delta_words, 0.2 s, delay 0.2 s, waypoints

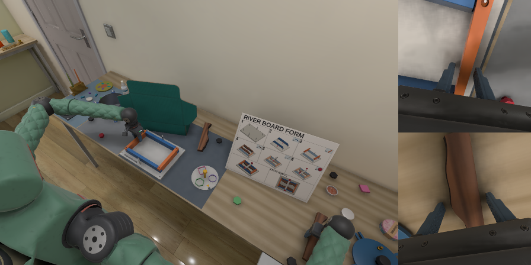R 533 1020 228, 0 100 0, -81 0 58, 79. L -406 993 829, 0 100 0, -84 0 54, 36. Base. Camera 1039, -1 75 66, 100 1 0

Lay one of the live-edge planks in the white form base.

R left 1 down 2 close 29 L right 0 tipaway 0 B500499500
